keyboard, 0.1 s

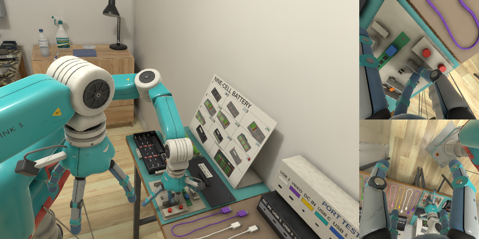R -119 370 314, 0 100 0, 6 0 100, 126, tips 0 -73 123, 72 0 123, 0 72 123, -72 0 123. L 47 673 566, -1 100 0, 40 0 -92, 0, tips 0 5 124, 96 0 109, 0 -7 124, -96 0 109. Base. Camera 699, 6 53 85, 99 -11 0

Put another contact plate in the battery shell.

L> r5 s1 thumb 0 -4 -3 index -2 0 3 middle 0 4 -4 ring 2 0 3
